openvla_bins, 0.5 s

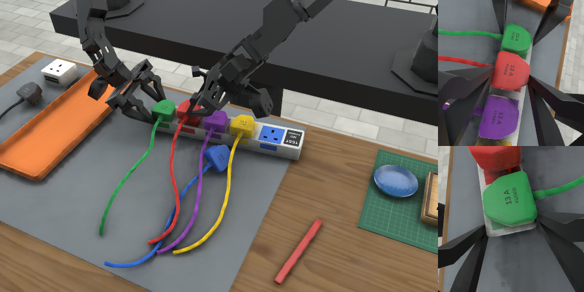R -141 -76 937, 59 69 41, -31 67 -68, 60. L -51 -86 879, -57 44 70, 32 -67 67, 46. Camera 1384, -2 -72 -70

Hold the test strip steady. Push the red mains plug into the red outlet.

128 128 128 128 128 128 191 128 134 134 127 129 126 140
